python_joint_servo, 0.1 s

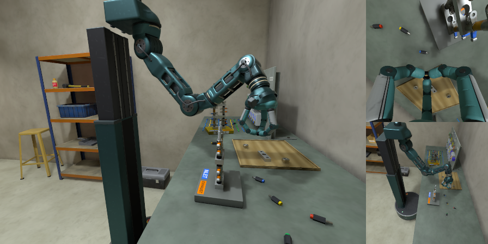R joints 18 35 94 -25 -97 -152, 537 -201 168, -3 0 -100, -53 85 2, 12, tips 0 -15 136, 11 6 136, -13 8 136. Torso joints 745. Base. Camera 410 -810 342, -21 96 -20, 98 21 -3
arm.servo_j([0.322, 0.615, 1.646, -0.428, -1.700, -2.645])
arm.gripper.move(0.012)
arm.move_thumb(0.000, -0.015, 0.136)
arm.move_index(0.011, 0.006, 0.136)
arm.move_middle(-0.013, 0.008, 0.136)
torso.move(0.745)
base.move(0.000, 0.000, 0.000)

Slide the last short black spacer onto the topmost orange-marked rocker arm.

arm.servo_j([0.322, 0.611, 1.643, -0.427, -1.693, -2.642])
arm.gripper.move(0.008)
arm.move_thumb(0.000, -0.013, 0.135)
arm.move_index(0.009, 0.005, 0.134)
arm.move_middle(-0.011, 0.007, 0.135)
torso.move(0.770)
